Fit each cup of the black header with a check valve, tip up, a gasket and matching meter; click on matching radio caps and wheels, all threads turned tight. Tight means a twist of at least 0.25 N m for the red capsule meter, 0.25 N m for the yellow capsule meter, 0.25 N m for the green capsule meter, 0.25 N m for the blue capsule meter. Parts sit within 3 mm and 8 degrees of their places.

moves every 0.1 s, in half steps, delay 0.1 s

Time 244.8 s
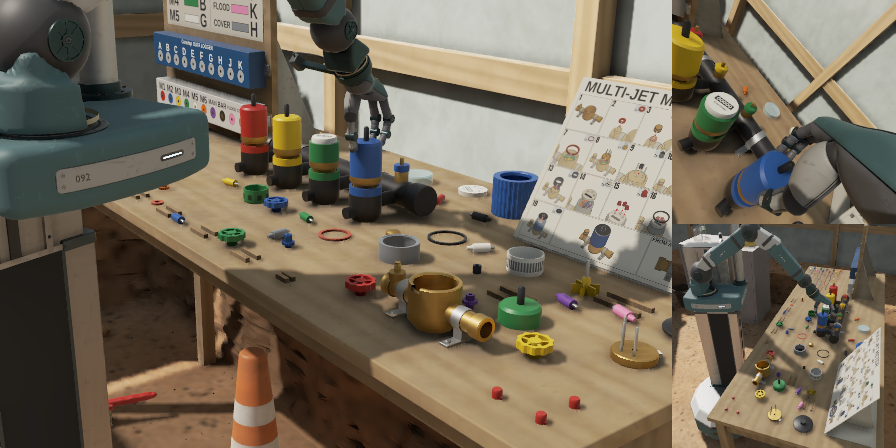C518 R515589633500600500562500578054t516512624i525581625m506581625e459477556

R514418468500506500500t499496500i499503500m500503500
R528420440500510500500t499502500m500498500
R540454412500516500500
R547494394498520501500
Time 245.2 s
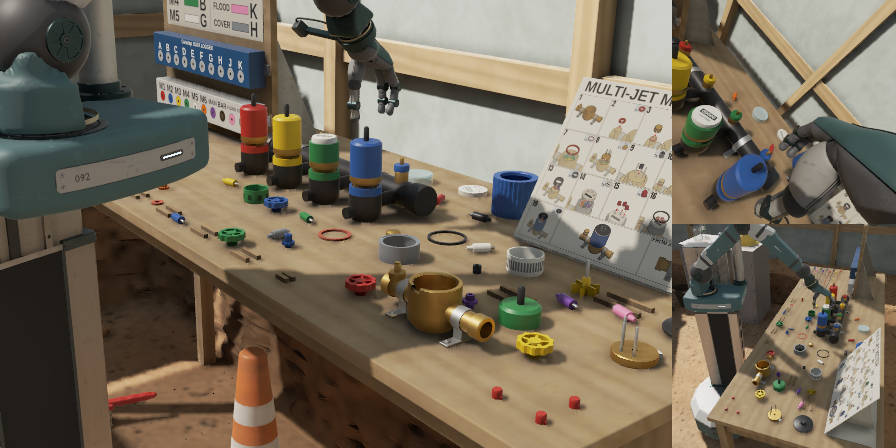C518 R518573626500600500565499576068t515505624i524587625m506588625e455467548

R551524386498522501500
R553534385498522501500t500501500
R551536386500522500500
R553536385500522500500
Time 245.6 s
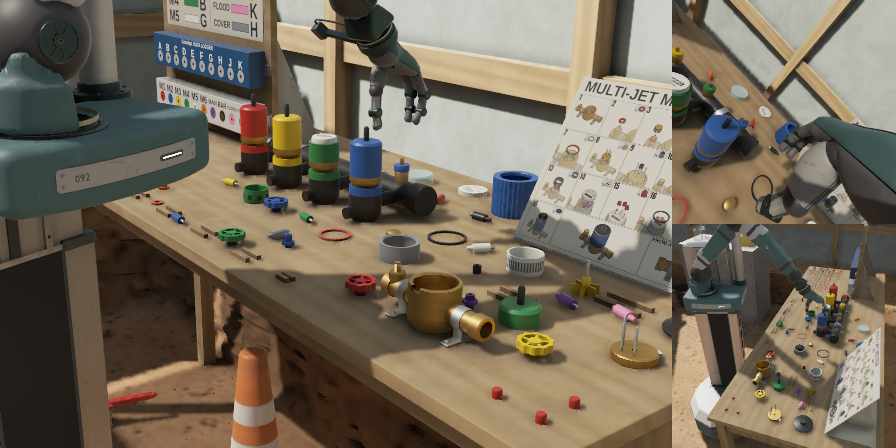C518 R527575605500600500576500565065t515506624i524587625m506587625e458464539

R553536385500524500500
R552536384500524500500
R553536382499524498500
R553534382499524498500
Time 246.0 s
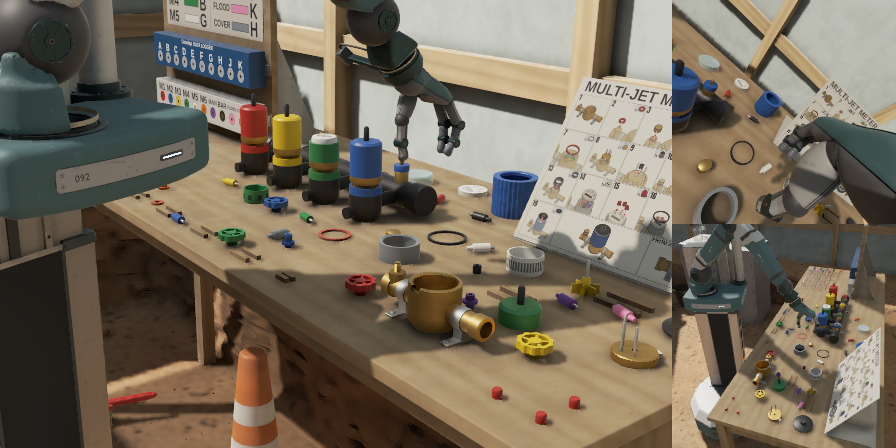C518 R538582582500600501586500551065t515507624i524587625m506587625e464464533

R552536384498524501500
R552536384500524500500
R552534384499524498500
R552534384499524498500
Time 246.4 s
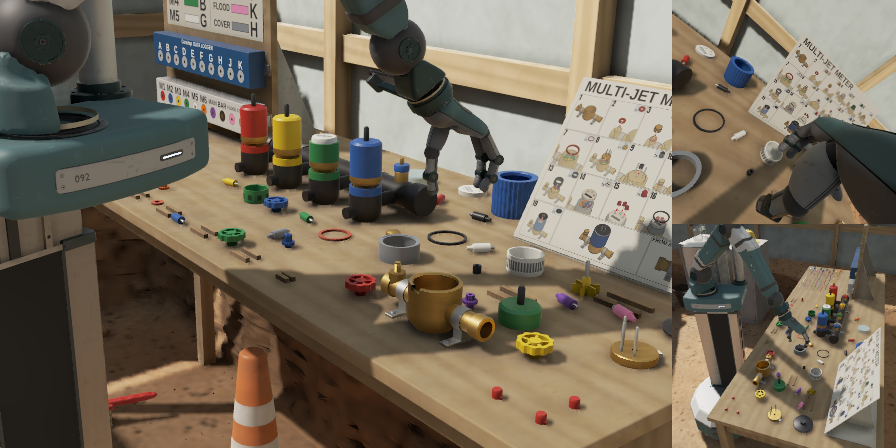C518 R548589559500600500593500536065t515507624i524587625m506587625e472467525

R552536381500524500500
R550534385500524500500
R545530398500520500500
R536524417499516498500
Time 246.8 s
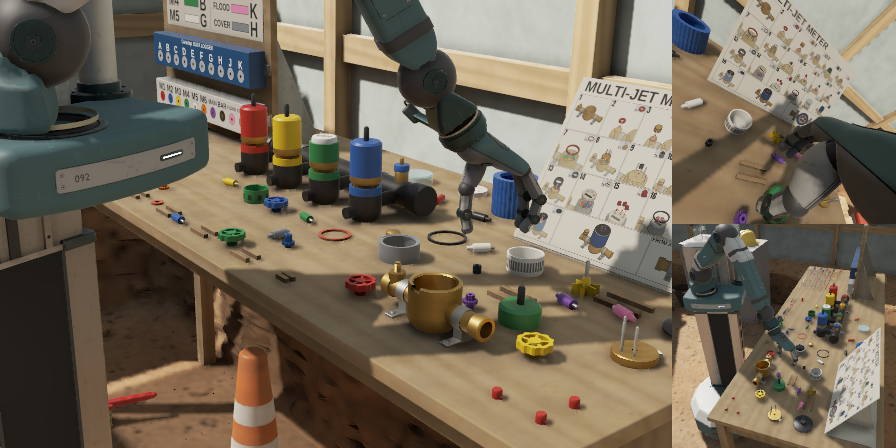C518 R558597536500600500598500519065t515507624i524587625m506587625e480473516

R524518441499510498500
R515510459499506498500
R508504477500504500500
hold
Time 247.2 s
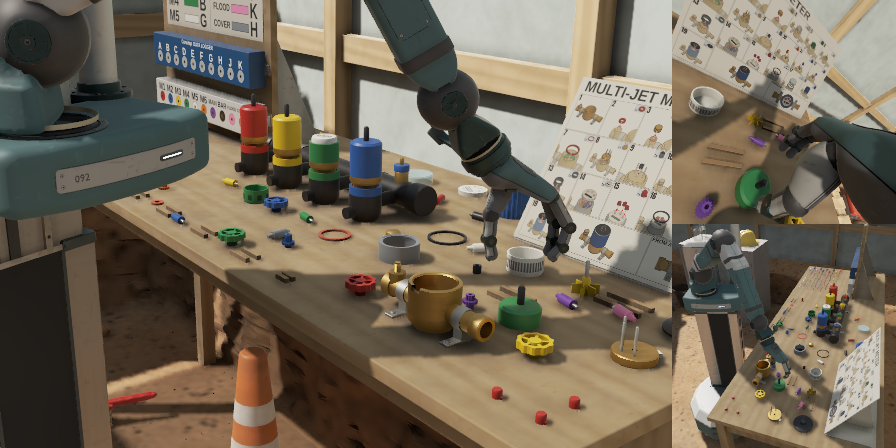C518 R564601523500600500599500511065t515507624i524587625m506587625e484477511

hold
R500500500
R500504500
R500518500
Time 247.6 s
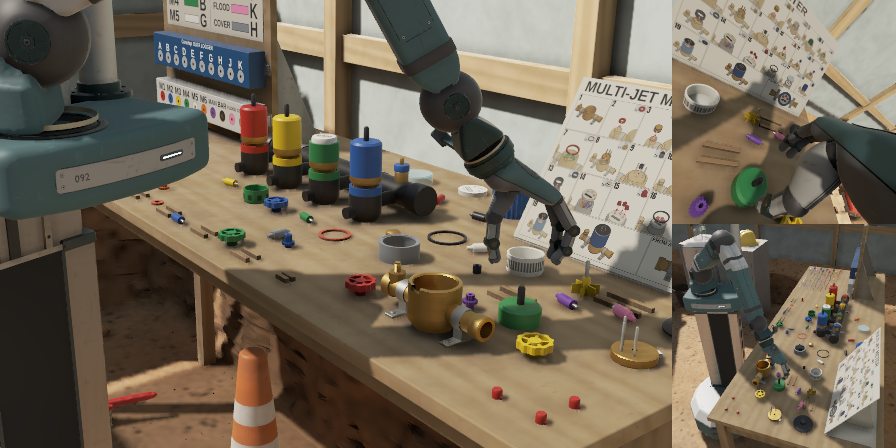C518 R564601522500600500600500510065t515507624i524587625m506587625e484477510

R500536500
R500556500
R500570500
R500566500
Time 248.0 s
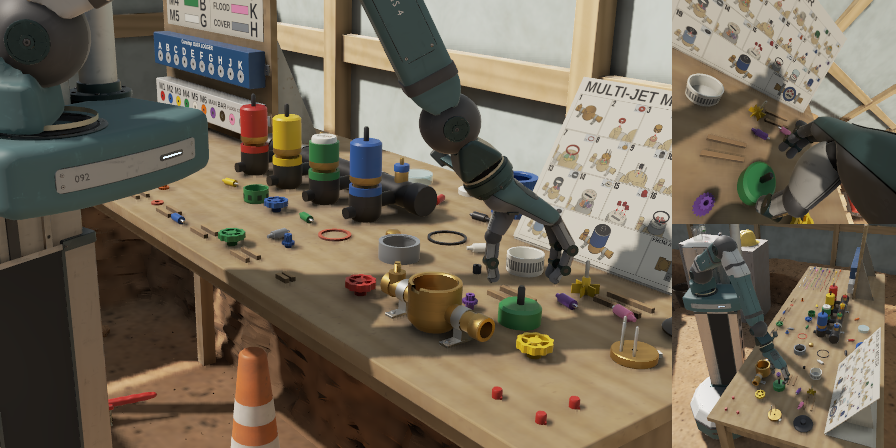C518 R564610522500600500600500510065t515507624i524587625m506587625e487482511

R500552500
R499534498
R499522498
hold
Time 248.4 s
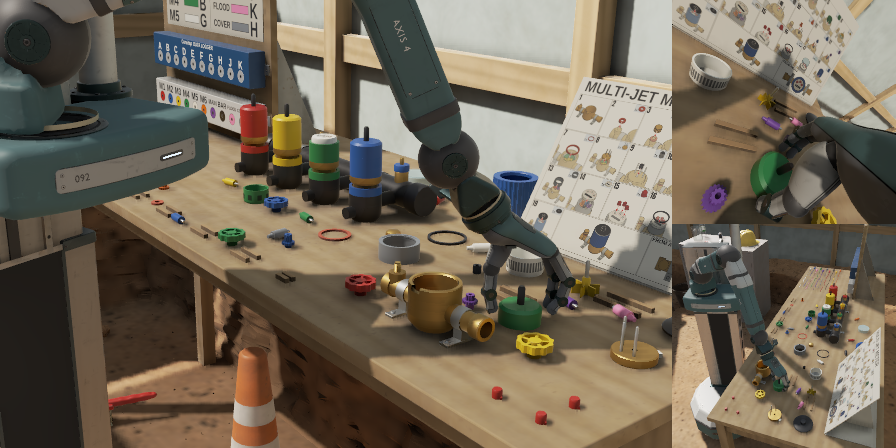C518 R565619522500600500600500510065t515507624i524587625m506587625e492490511

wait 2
R500500500
Rt500507500i500495500m500495500
hold
Ri500495500m500495500
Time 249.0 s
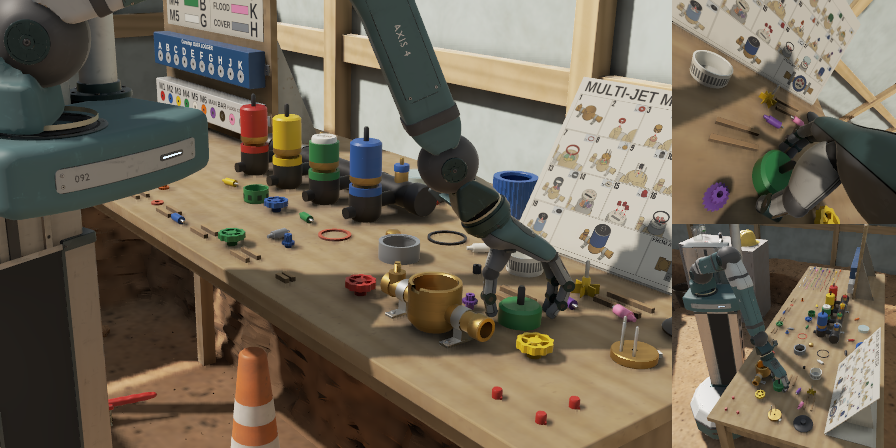C518 R564620522500600500600500510063t515508624i524586625m506586625e493491511

Rt500505500i500495500m500495500
Rt500499500i500495500m500495500
Rt500503500i500499500m500499500
Rt500509500i500498500m500498500
Rt501515499i499497500m500497499
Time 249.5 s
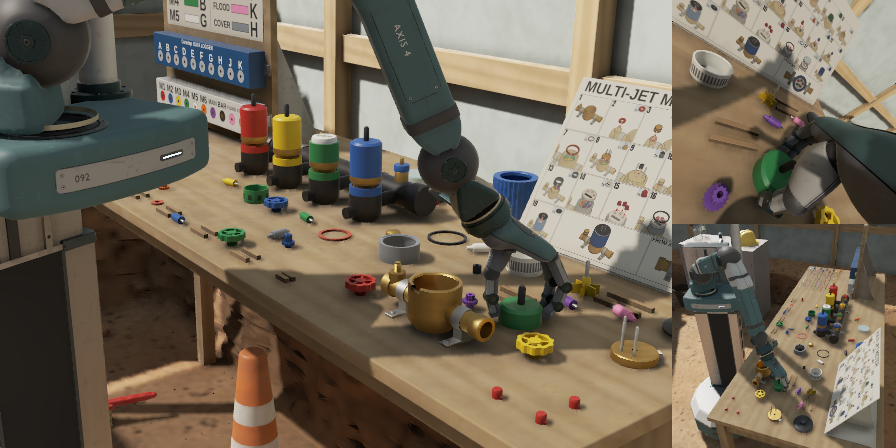C518 R565620522500600500600500510054t515511624i524580625m506580625e493491511

R500496500i499495500m500495499
R500486500t501514498i499492499m500493498
R500470500
R500446500
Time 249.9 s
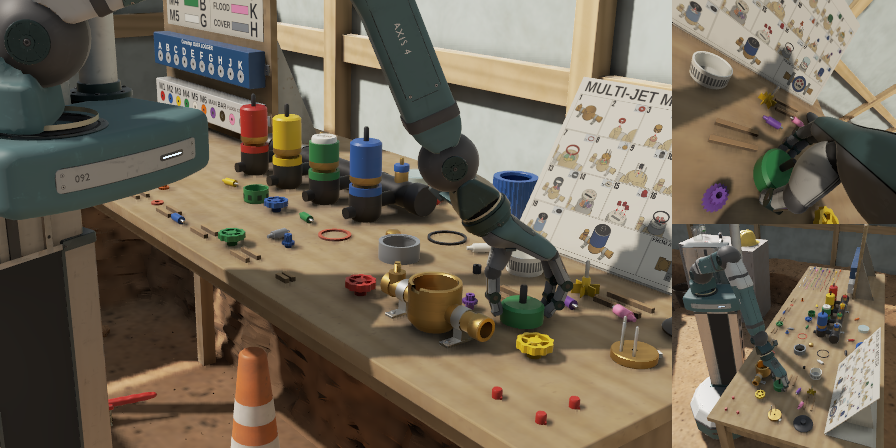C518 R565619522500600500600500510052t516514624i524581626m506581625e492490511

R498420501500498500500m500493499
R498394504
R493376510500498500500
R481380536500492500500
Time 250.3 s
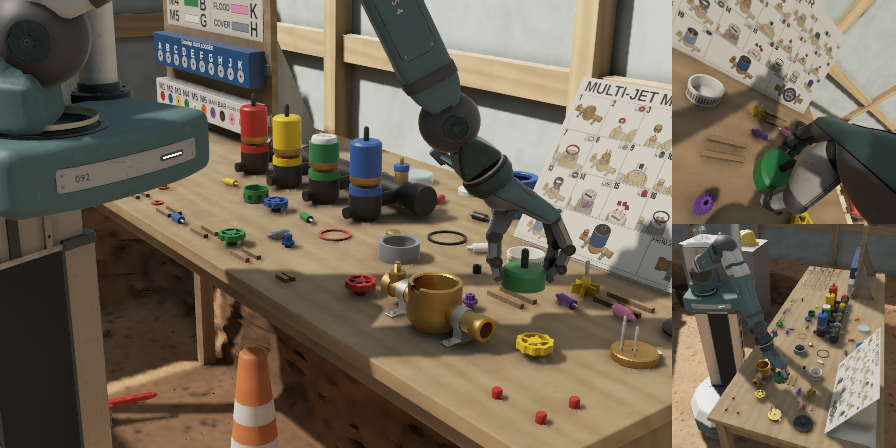C518 R564604522500600500599500510052t516514624i524580625m506580625e486479511

R469396562500486500500
R455428592498480501500
R445458611501476502500
R439478621501474502500
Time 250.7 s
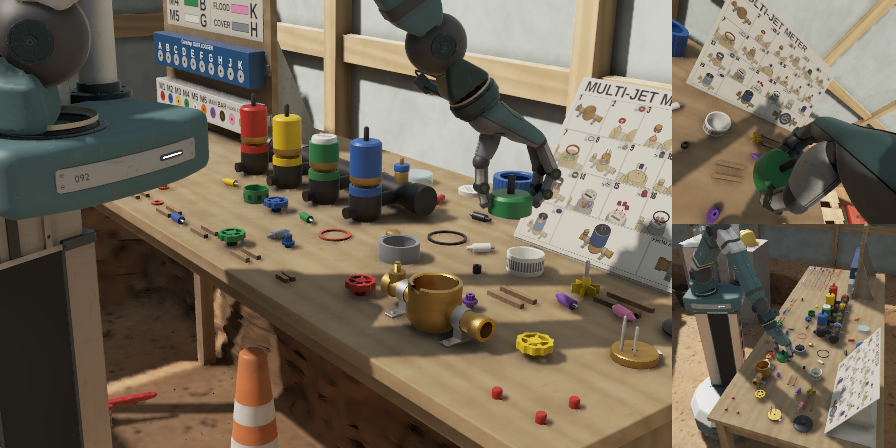C518 R559583534501600499598499519051t516514624i524580625m506580625e472465514

R439486623501474502500
R438490626501472502500
R437490627501472502500
R437490627500472500500
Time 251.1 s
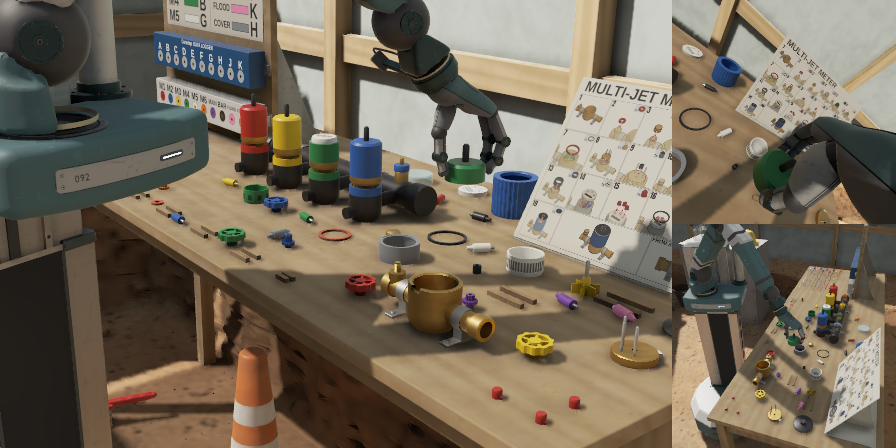C518 R546579558500600499593500537051t516514624i524580625m506580625e465461522

R437488627500472500500
R437488627501474502500
R435490629501474502500
R434490627502474499500
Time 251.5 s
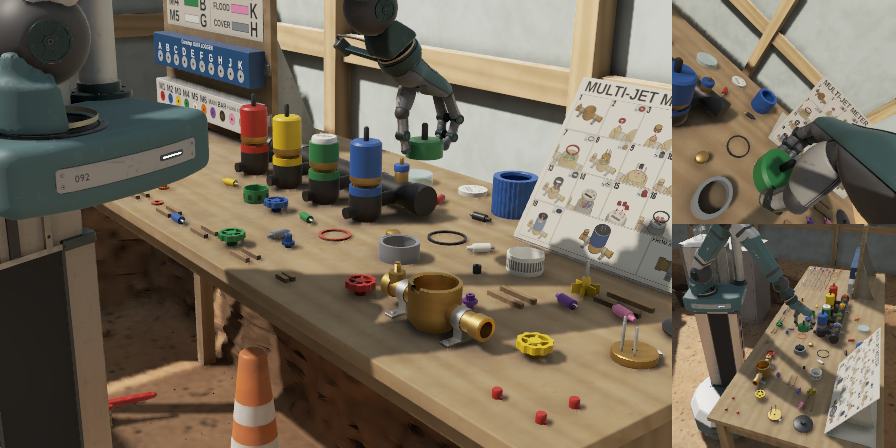C518 R534577583500600499584500554051t516514624i524580625m506580625e460461531

R434488627502474499500
R435488626500474500500
R435490626500474500500
R435490626501476502500
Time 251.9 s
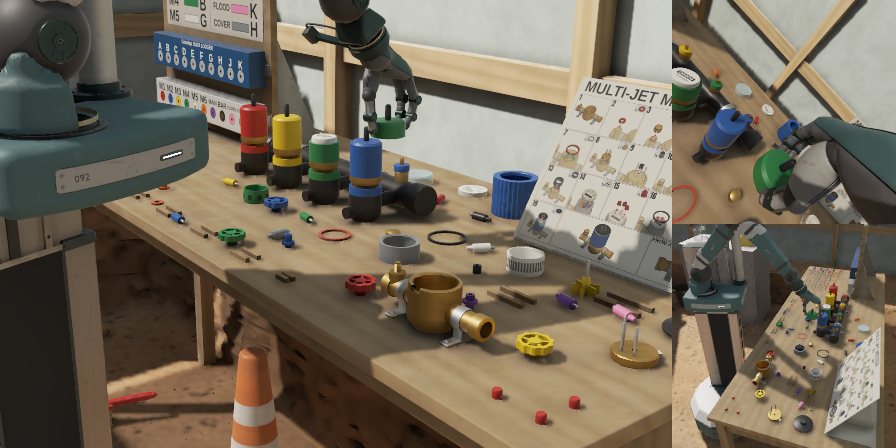C518 R523575604500600500574500567051t516514624i524580625m506580625e456463540

R434490624501478502500
R434488624503478500500
R434492624502478499500
R436504623500480500500
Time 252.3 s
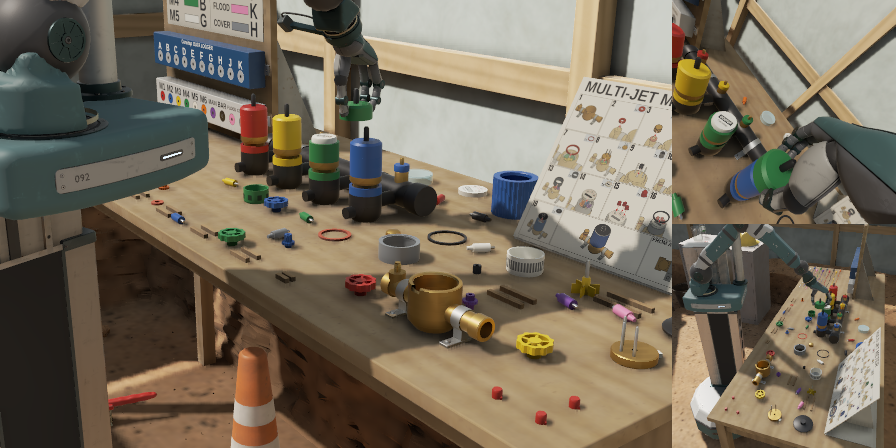C518 R509572633500600499560501580051t516514624i524580625m506580625e452467551

R438520616500482500500
R453542588502486499500
R469558557502492499500
R484556526
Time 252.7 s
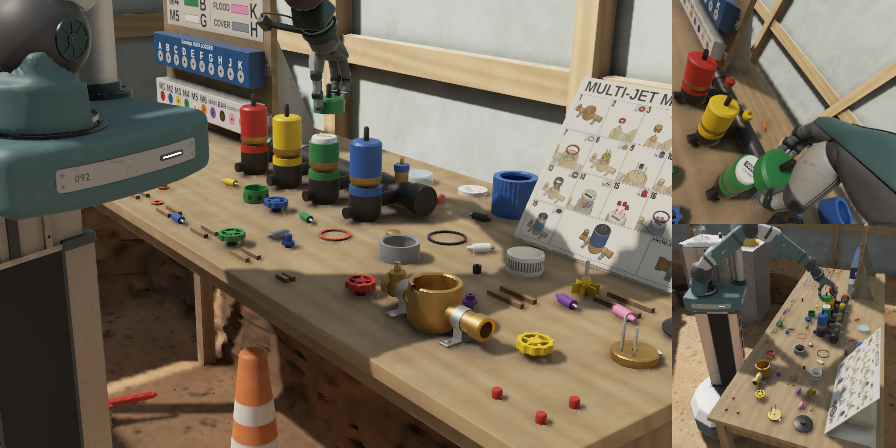C518 R497576655500600499548501587051t516514624i524580625m506580625e450477563

R493542510
R497522502502500499500
hold
hold
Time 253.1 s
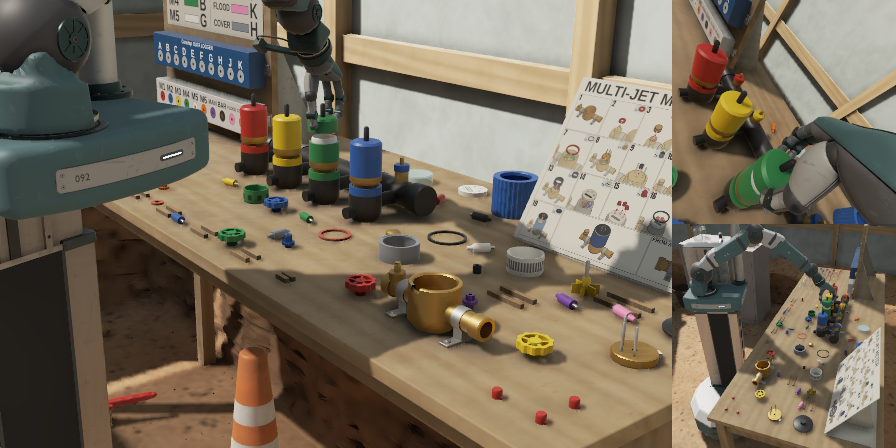C518 R495585659500600500547500588051t516514624i524580625m506580625e451483567

hold
R502510499
R503522498
R503524498
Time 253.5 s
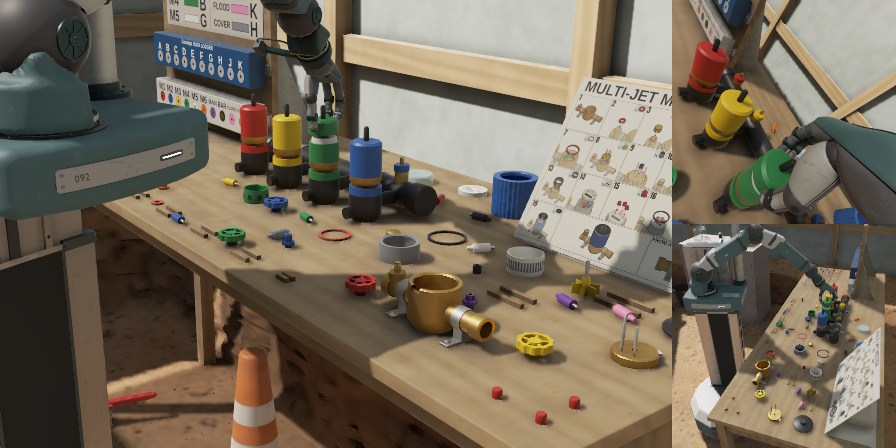C518 R496587659500600500547500588051t516514624i524580625m506580625e451484567

R502518499
hold
hold
R500500500t500514498m500494499
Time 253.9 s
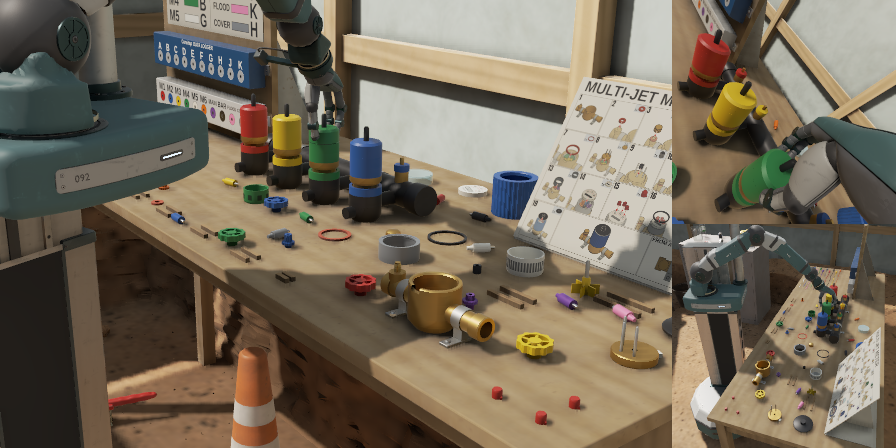C518 R496590659500600500547500588051t516514624i524580625m506580625e451486568

hold
Rt500519497i499491499m500491498
Rt502534491i499483497m500484496
Rt505550481i498474494m499475492
R500506500
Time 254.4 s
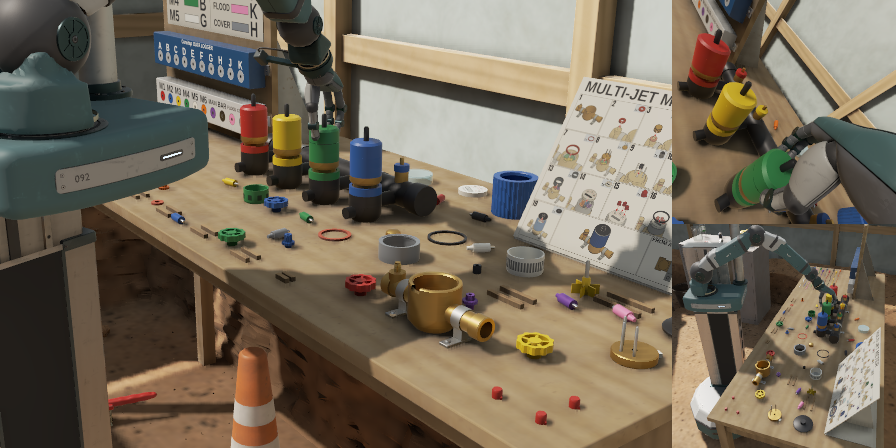C518 R496590659500600500547500588051t515515624i524580625m506580625e452486568

R500512500t505550480i497473494m499474492
R499520498i497473494
R500526500
R502532499
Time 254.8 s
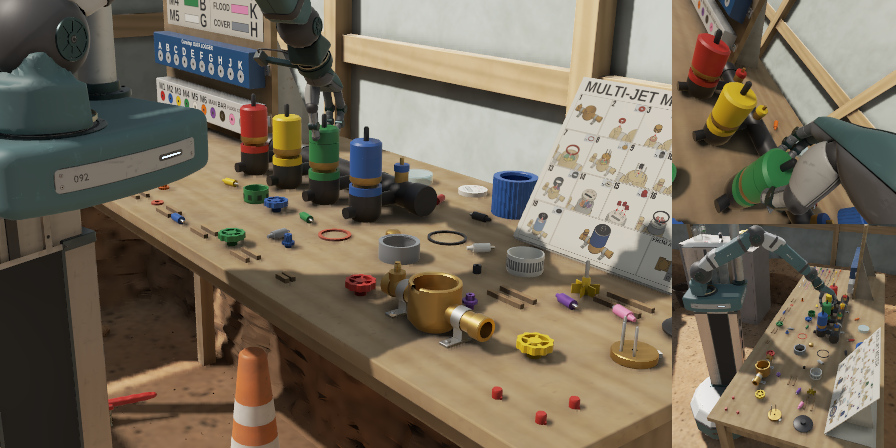C518 R496590659501600500547499588049t515516624i524580625m505580625e452486569

R502536499
R500536500
R500534500
R500518497
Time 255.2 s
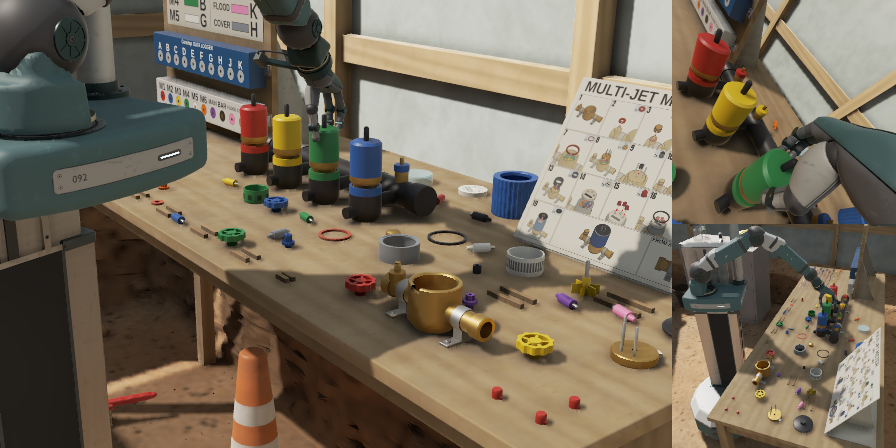C518 R496591659501600501547499588049t514515624i524579625m505579625e452487569

R500504497
R500502500
R499502498
hold
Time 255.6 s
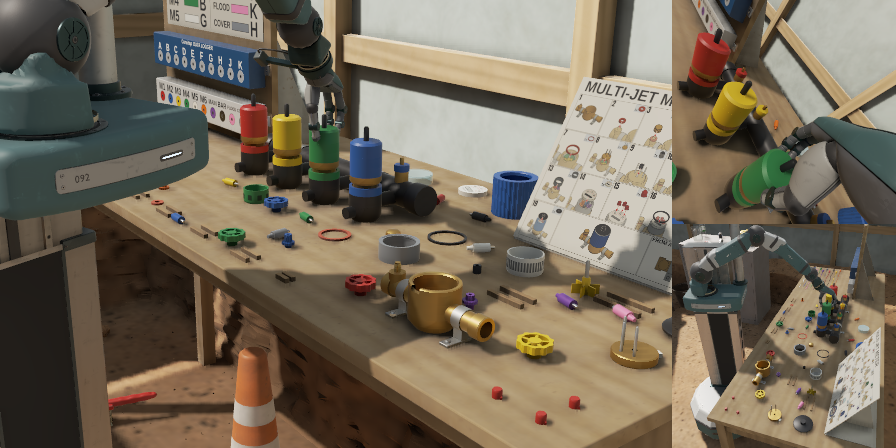C518 R496590659500600500547500588049t514515624i524579625m505579625e452486569

hold
Rt503528494i499486498m500487497
R499498498t501500500i500499500m500499500
R499488498t500498500i500502500m500502500
R499472498t500496500i500504500m500504500
R498444497t500489499i500509500m500509500
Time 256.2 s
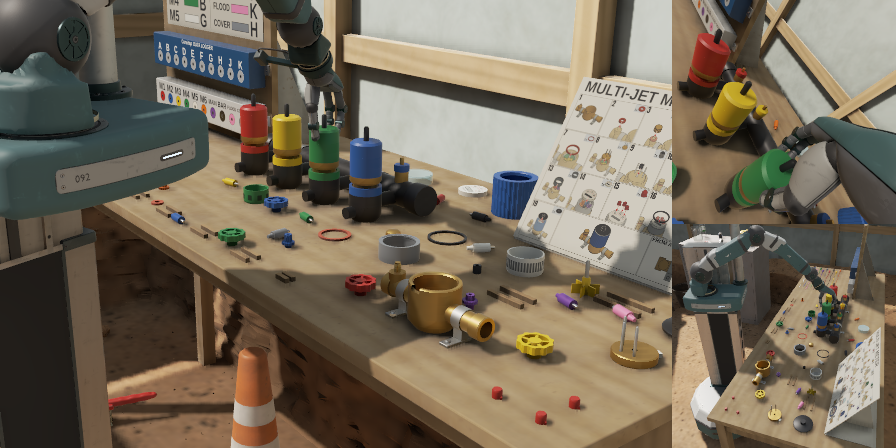C518 R496590659500600500547500588053t515513624i524581625m505581625e451486568

R495424489t500491500i500510500m501509500
R477424462t501496500i500503500m501503500
R459438433i500498500m501498500
R443482408t500503500i500496500
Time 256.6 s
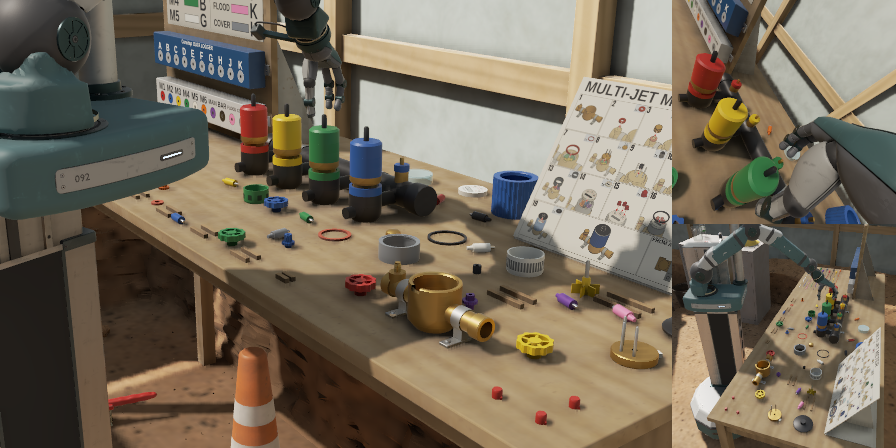C518 R494577656500600500547500588071t515504624i524590625m506589625e448476563

R438526397t500502500
R437554395498498501500
R437560395
R434560395
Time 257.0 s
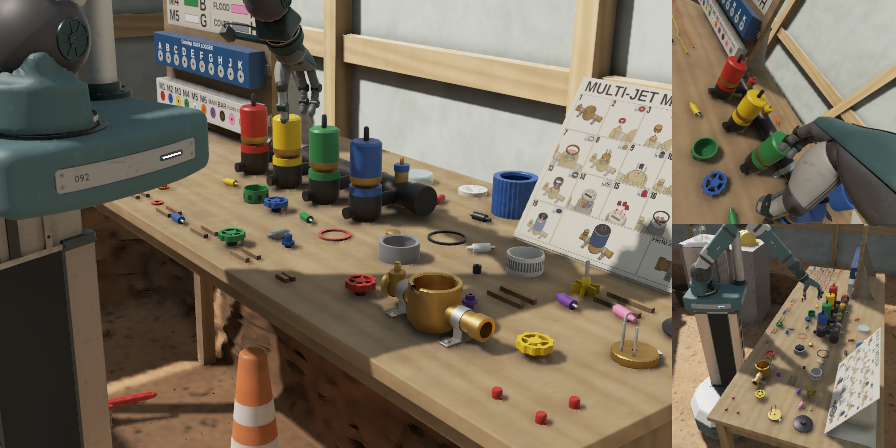C518 R482579636500600501547499588065t515506624i524587625m506586626e443464553

R434560395498498501500
R437558395
R439558399498498501500
R446550411
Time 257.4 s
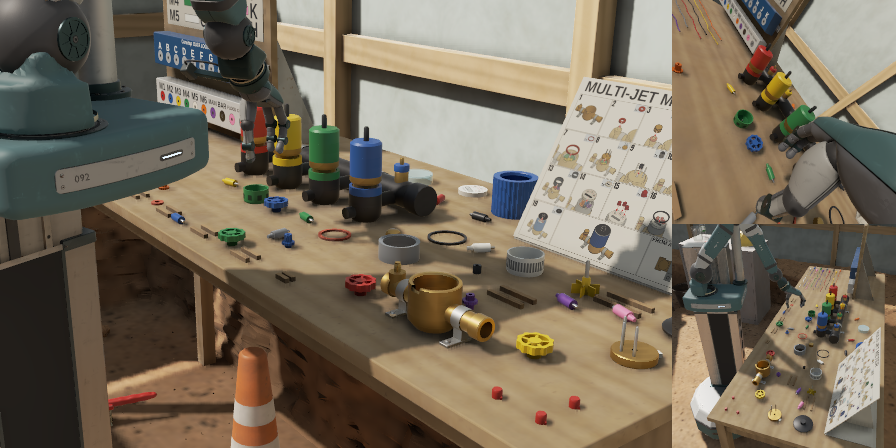C518 R469591614500600500546500589065t515507624i524586625m506586626e440461549

R456542428500498500500
R469530451
R478520466498498501500
R488510484
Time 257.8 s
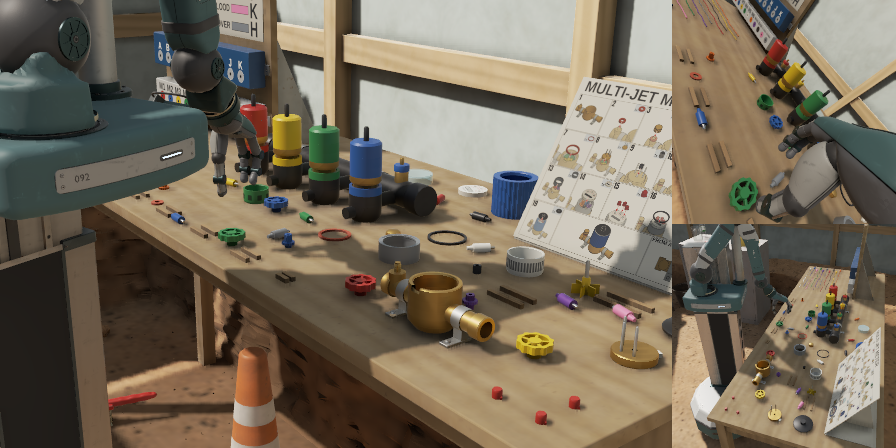C518 R460600599500600501545499590065t515507624i524586625m506586626e440462551

hold
R500500500
hold
R500502500t500501500
R500518500t501512500i499495500m500495499
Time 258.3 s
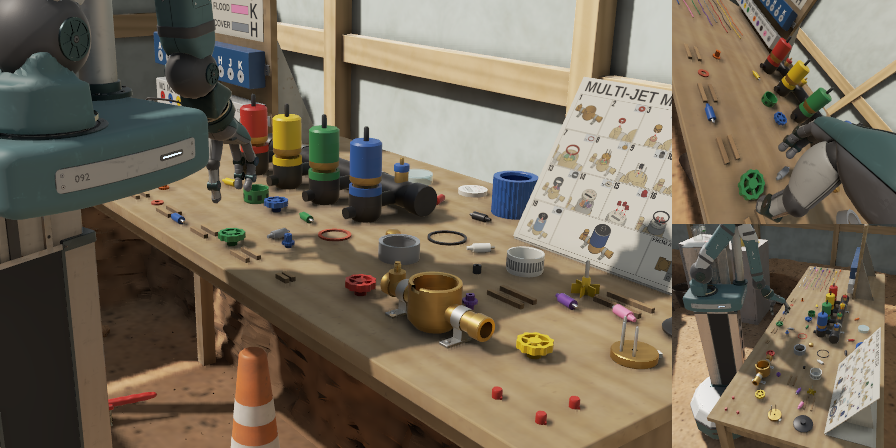C518 R458601597500600500544500590065t515507624i524586625m506586626e440462551

R500536500t500504500i500496500m500496500
R501556502t501516499i499492500m500492499
R501566502t499497500i500499500m500500501
R500564500i500501500m500501500
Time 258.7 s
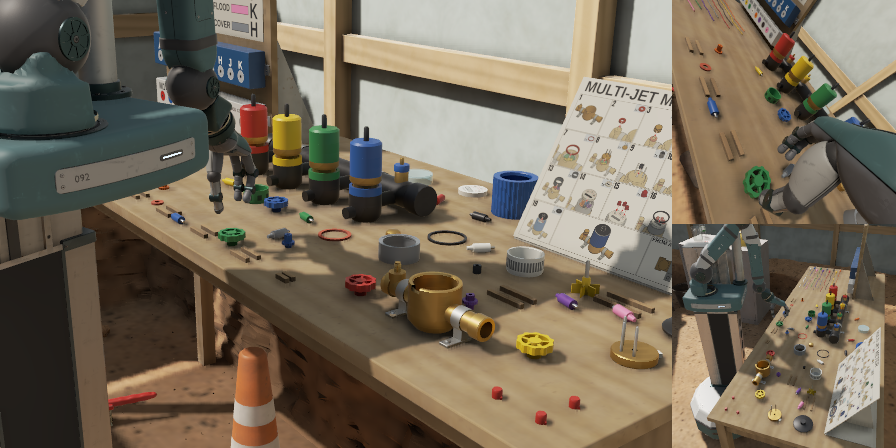C518 R458608597500600500544500590052t516514624i524582625m506582625e443468557

R500552500
R500534500t500497500
R500520500
R500508500
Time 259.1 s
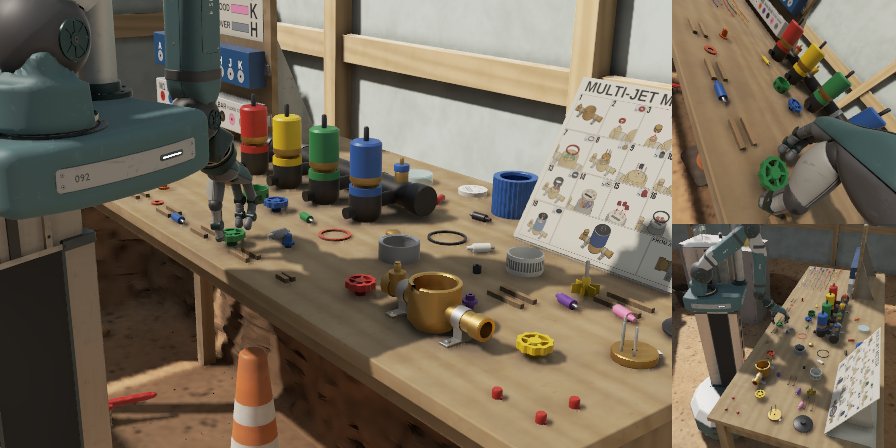C518 R458618597500600500544500590056t515511624i524582625m506582625e447478565

hold
hold
Rt500506500i500495500m500495500
hold
Ri500495500m500495500
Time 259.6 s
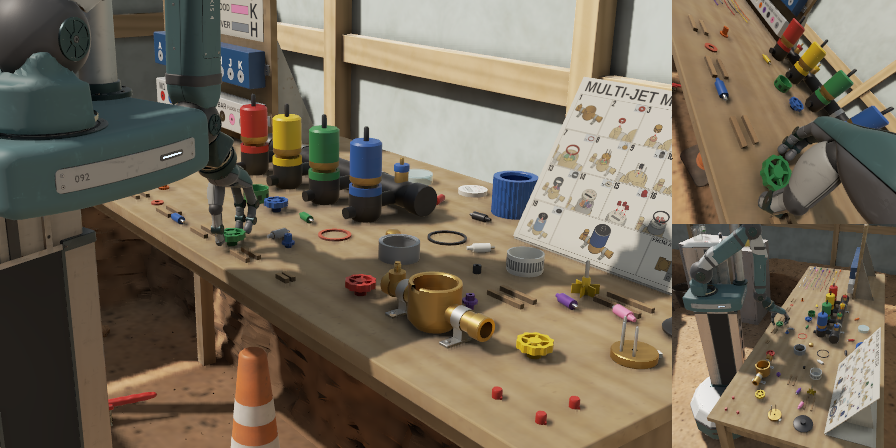C518 R458620597500600500544500590055t515512624i524582625m506582625e447479566

Rt500504500i500495500m500495500
Rt500504500i500495500m500495500
Ri500495500m500495500
Rt500499500i500495500m500495500
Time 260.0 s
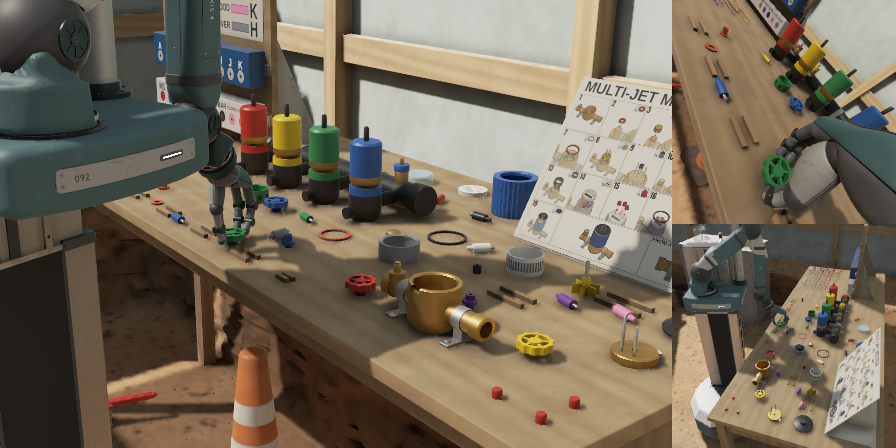C518 R458620597500600500544500590042t515518624i524575626m506575625e447479566

Rt500502500i500499500m500499500
Rt501509499i500497499m500498499
Rt501516498i499496499m500496499
Rt501516497i499494499m500495498
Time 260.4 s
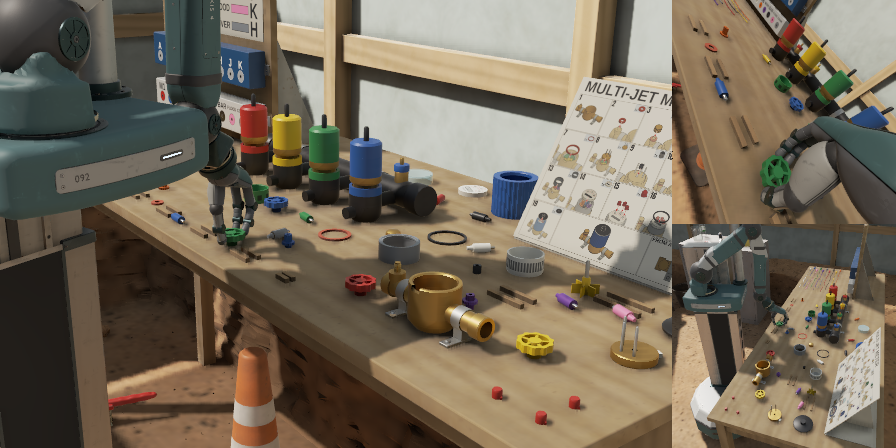C518 R458619597500600500544500590040t515518624i524573626m506573625e447479566

R500488500t501515497i499492499m500492498
R500470500i499491498
R499444498
R501420502
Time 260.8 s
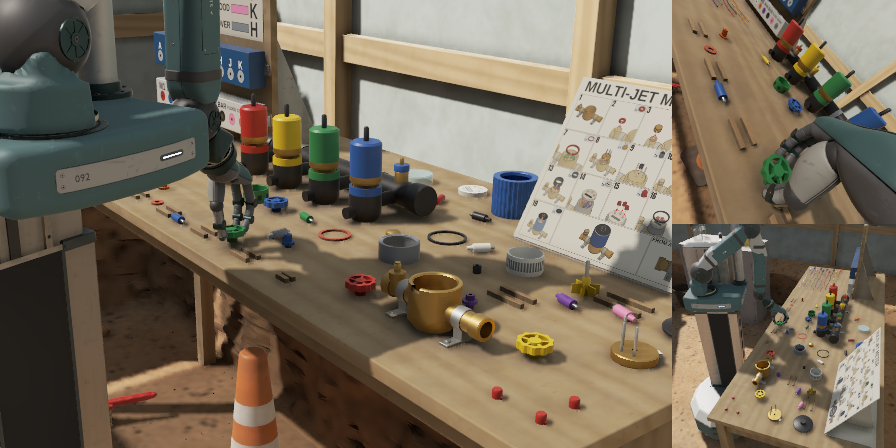C518 R458617597500600500544500590038t515520624i524573626m507573625e446476564

R507396510
R518382524500500500500
R535390549500502500500
R554410572500504500500
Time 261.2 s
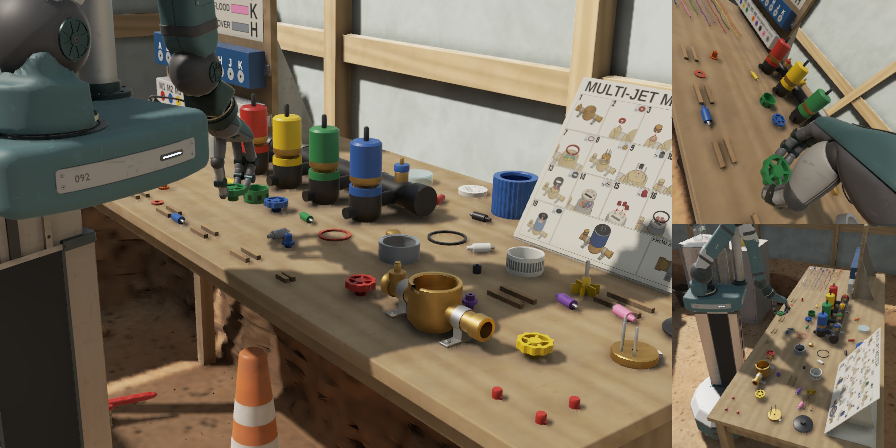C518 R460597599500600500544500590038t515519624i524573625m507572625e439460549

R570436593500504500500
R577456603500504500500
R579466606500504500500
R579468606500504500500
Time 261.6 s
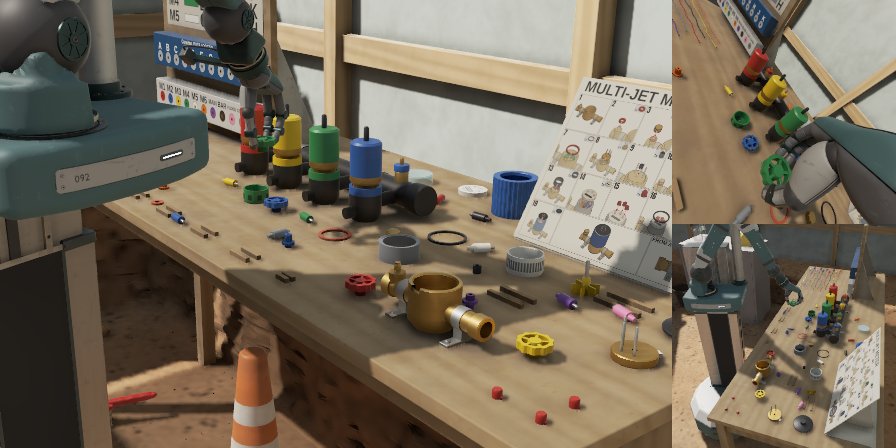C518 R473583617500600500547500588038t515519624i524573625m507572625e439458545

R579468606502504499500
R579468606502504499500
R579468606
R579470606502502499500
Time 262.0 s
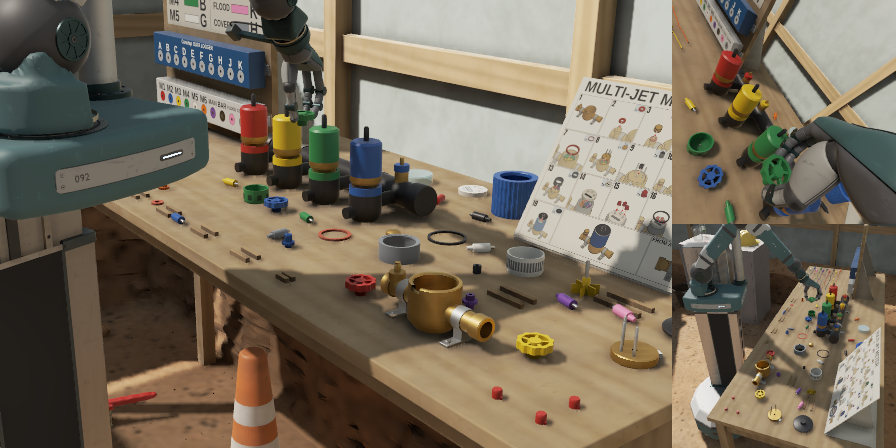C518 R489576639500600499549501587038t515519624i524573625m507572625e445466554

R577474607502502499500
R576486605502502499500
R570524593
R558564577503502498500
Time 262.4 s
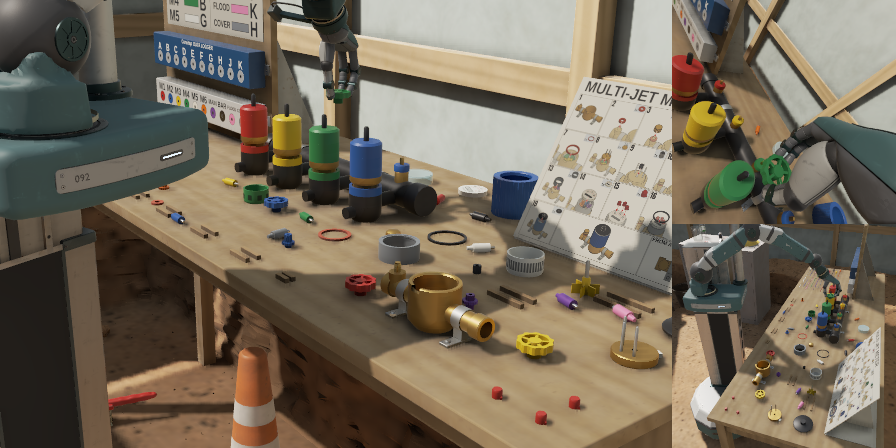C518 R505571660500600499550501586038t515519624i524573625m507572625e453482565

R537586547
R515586521
R504568505
R500546500
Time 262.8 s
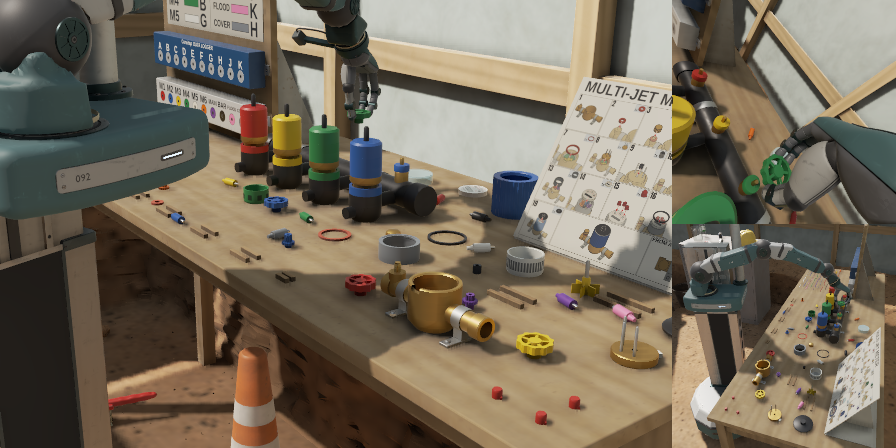C518 R513585671500600499551501586038t515519624i524573625m507572625e458503573

R500522500
hold
hold
hold
